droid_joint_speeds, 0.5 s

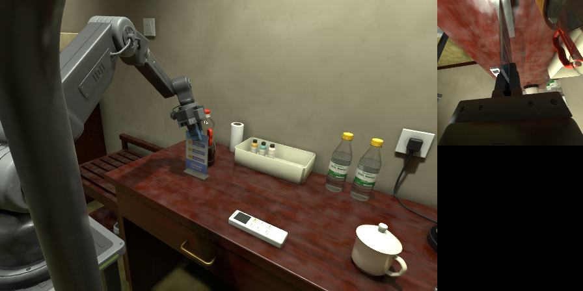R joints -22 50 73 -22 67 -58, 532 100 169, 0 -38 -93, 100 1 0, 3. Camera -84 -383 467, 78 50 -39, 56 -83 5

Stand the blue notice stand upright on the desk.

[0.35, 0.09, -0.24, -0.08, -0.07, -0.56, 1.00]
